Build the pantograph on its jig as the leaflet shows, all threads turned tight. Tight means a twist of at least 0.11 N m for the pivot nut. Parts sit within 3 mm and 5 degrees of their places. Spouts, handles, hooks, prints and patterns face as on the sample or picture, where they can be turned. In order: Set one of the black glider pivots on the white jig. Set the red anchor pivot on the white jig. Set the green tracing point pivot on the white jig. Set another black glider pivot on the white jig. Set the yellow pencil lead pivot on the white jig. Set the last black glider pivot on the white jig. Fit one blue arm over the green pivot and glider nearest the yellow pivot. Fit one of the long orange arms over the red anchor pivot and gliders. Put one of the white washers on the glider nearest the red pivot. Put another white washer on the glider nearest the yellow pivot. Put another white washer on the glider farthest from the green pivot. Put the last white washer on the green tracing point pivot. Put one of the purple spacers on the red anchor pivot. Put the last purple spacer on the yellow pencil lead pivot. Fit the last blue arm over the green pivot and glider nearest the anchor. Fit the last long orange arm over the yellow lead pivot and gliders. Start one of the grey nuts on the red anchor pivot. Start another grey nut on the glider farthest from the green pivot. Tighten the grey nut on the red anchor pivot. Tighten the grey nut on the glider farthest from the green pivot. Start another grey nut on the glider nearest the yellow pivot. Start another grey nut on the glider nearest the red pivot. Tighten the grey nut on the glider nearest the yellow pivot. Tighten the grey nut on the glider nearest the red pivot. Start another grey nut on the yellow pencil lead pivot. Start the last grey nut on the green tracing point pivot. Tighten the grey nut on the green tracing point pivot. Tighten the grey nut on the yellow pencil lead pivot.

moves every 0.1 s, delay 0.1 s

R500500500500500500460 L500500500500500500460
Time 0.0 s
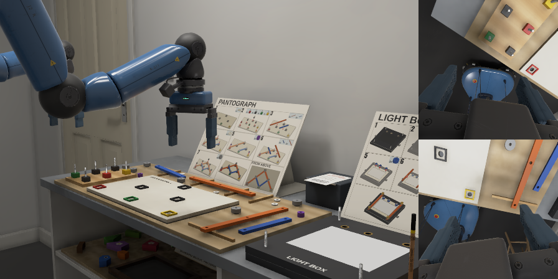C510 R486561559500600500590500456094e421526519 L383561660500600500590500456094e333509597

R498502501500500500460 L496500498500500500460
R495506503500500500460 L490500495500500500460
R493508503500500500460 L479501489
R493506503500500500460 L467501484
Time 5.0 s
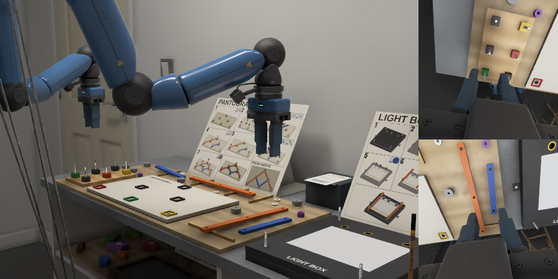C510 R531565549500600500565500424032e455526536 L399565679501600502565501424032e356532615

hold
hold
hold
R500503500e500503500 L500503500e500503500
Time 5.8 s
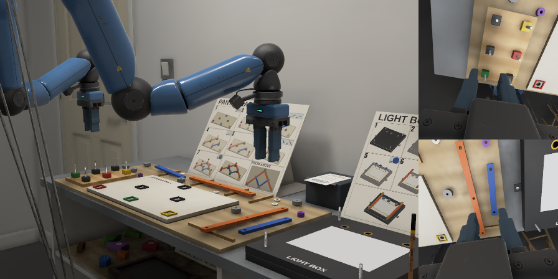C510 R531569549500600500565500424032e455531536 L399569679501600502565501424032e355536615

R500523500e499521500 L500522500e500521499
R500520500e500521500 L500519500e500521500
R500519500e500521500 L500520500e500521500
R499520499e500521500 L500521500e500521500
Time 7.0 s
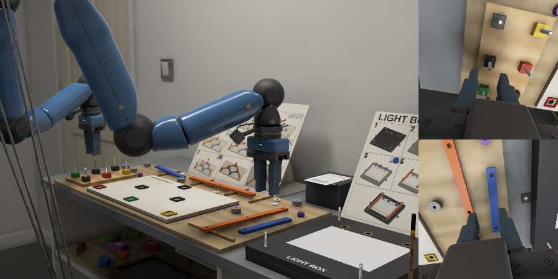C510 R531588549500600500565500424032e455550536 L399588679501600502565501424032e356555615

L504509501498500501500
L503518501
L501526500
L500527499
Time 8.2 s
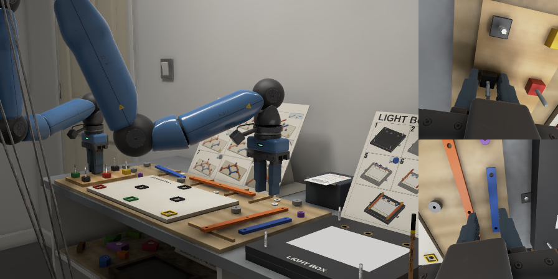C510 R531588549500600500565500424032e455550536 L400603679500600500565500424032e355555614

L500500500
hold
hold
hold
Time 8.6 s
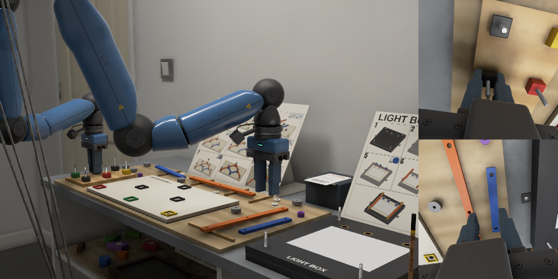C510 R531588549500600500565500424032e455550536 L400603679500600500565500424021e355555614

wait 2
L500493500
L500484500
L500472500
L501464499
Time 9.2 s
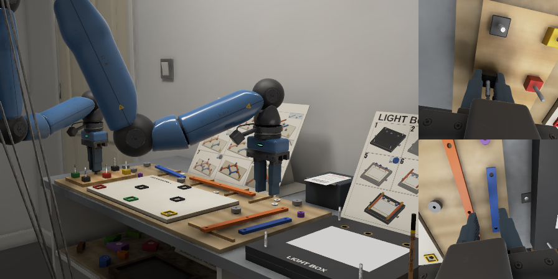C510 R531588549500600500565500424032e455550536 L400600679501600500565500424021e355555614

L506467493502500499500
L514475486504500497500
L523489477
L530500469499501500500
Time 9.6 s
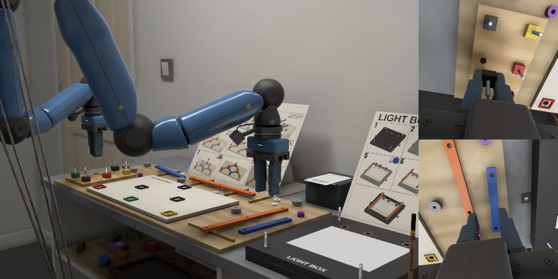C510 R531588549500600500565500424032e455550536 L403587676503600504565501424021e355555615

L534506464497501501500
L535509464497500501500
L535510464497500501500
L535509464498500501500
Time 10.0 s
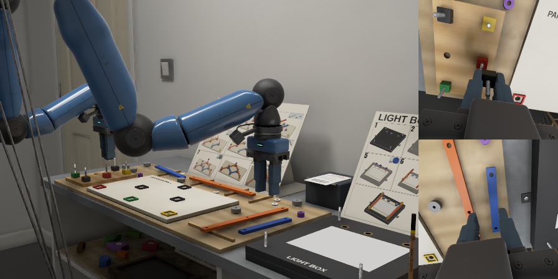C510 R531588549500600500565500424032e455550536 L417588661501600502564501423021e355555614

L535509464
L535510464
L535510464
L535509465
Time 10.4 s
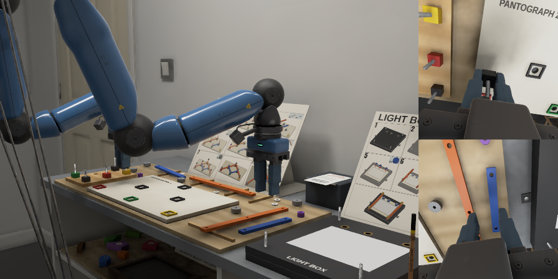C510 R531588549500600500565500424032e455550536 L431592645500600501564501423021e360555616

L531511470
L524512476499500500500
L515511485
L507509493
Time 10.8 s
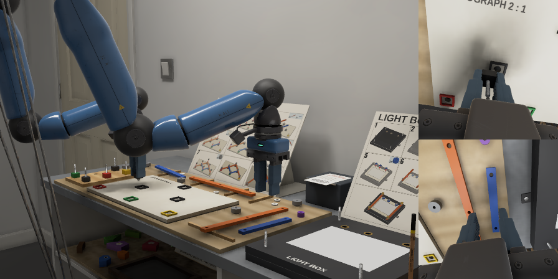C510 R531588549500600500565500424032e455550536 L444597631500600500564500423021e367554616

L502505498
hold
hold
L500500500
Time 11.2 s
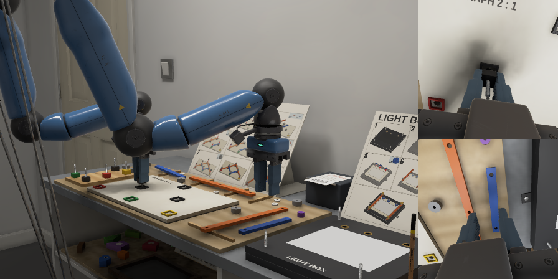C510 R531588549500600500565500424032e455550536 L445599629500600500564500423021e368554616

hold
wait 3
L499499498
L499501498
L499503499
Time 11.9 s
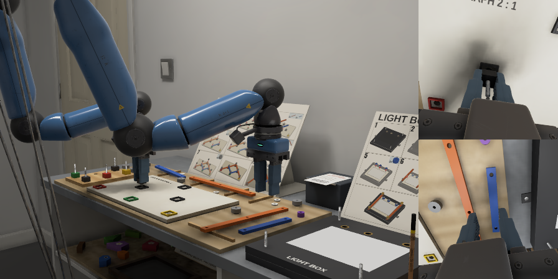C510 R531588549500600500565500424032e455550536 L445599629500600500564500423021e368554616

L499505500
L500505500
L500505500
L500505500
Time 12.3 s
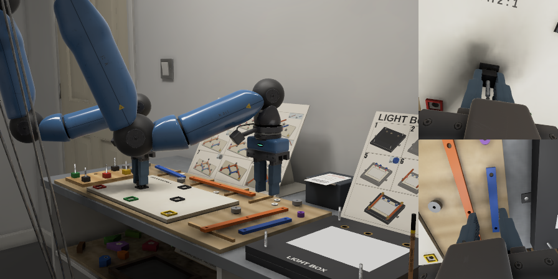C510 R531588549500600500565500424032e455550536 L445601628500600500564500423021e367554616

L500504500
hold
hold
hold
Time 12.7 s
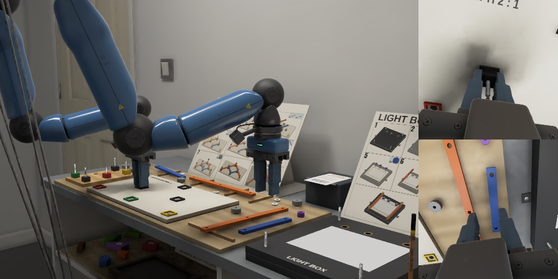C510 R531588549500600500565500424032e455550536 L445603629500600500564500423021e367554616

L499500499500500500500
L499500499500500500511
hold
hold
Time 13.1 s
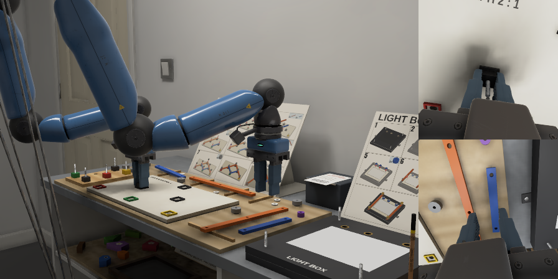C510 R531588549500600500565500424032e455550536 L445603629500600500564500423021e367554616

hold
hold
hold
L500496500
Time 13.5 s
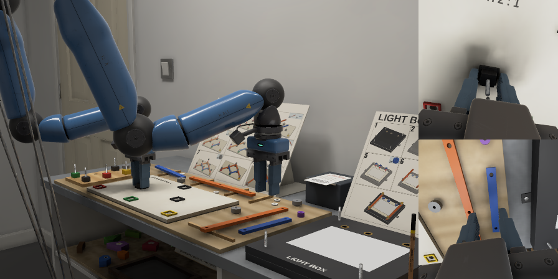C510 R531588549500600500565500424032e455550536 L445603628500600500564500423032e367554615

L500489500
L500481500
L500473500
L496473505
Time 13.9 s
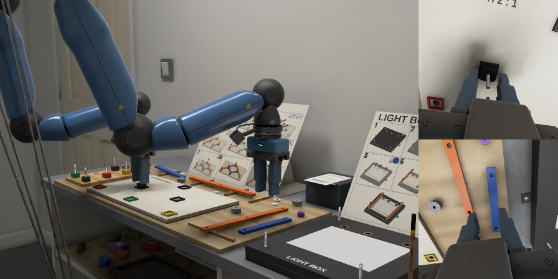C510 R531588549500600500565500424032e455550536 L445599628500600500564500423032e367554616

L488481513
L478491522
L470498530
L466501534
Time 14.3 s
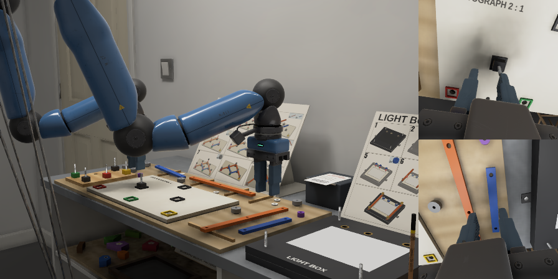C510 R531588548500600500565500424032e455550536 L440590634500600500564500423032e366555616

L465501535
L465502536
L465502536
L468502533
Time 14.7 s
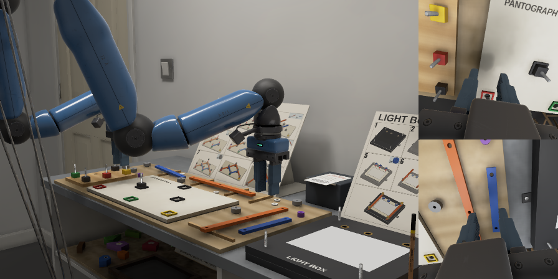C510 R531588549500600500565500424032e455550536 L426591650500600499564499423032e358555615

L472502528
L479502522
L486503514
L493503507
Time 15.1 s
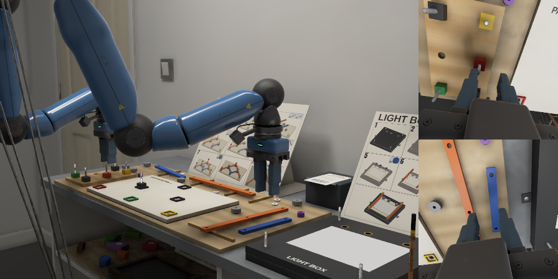C510 R531588549500600500565500424032e455550536 L414591663500600499564499423032e355555614

hold
hold
L500499500
hold
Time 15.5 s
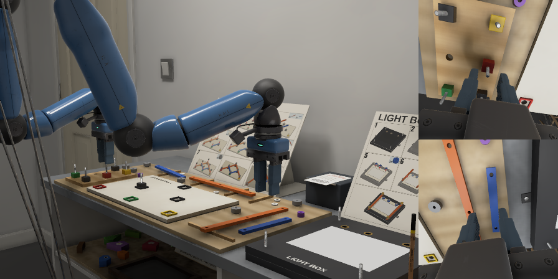C510 R531588549500600500565500424032e455550536 L412592665500600500564500423032e355555614

L500503500
L500509501
L500515501
L500521500
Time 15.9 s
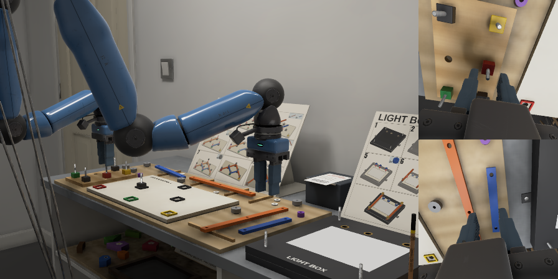C510 R531588549500600500565500424032e455550536 L412595665500600500564500423032e354555614

L500521500
L500514500
L500508500
L500504500
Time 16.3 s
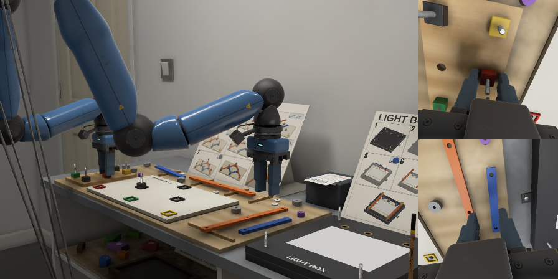C510 R531588549500600500565500424032e455550536 L412602665500600500564500423032e353555613

hold
hold
L500500500500500500468
hold
hold
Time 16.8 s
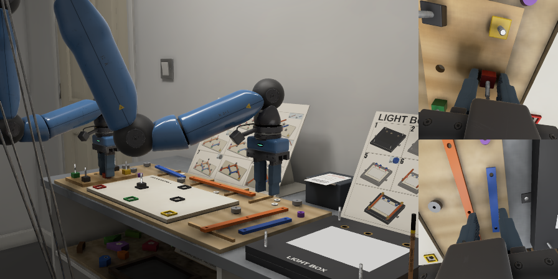C510 R531588549500600500565500424032e455550536 L412603665500600500564500423031e353555612

hold
hold
hold
L500493500
L500488498
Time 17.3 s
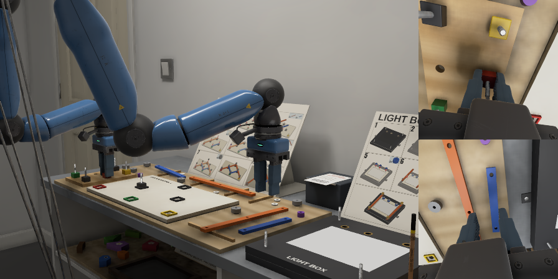C510 R531588549500600500565500424032e455550536 L412603665500600500564500423021e353555613

L500487489
L501488478
L502491466
L503495458
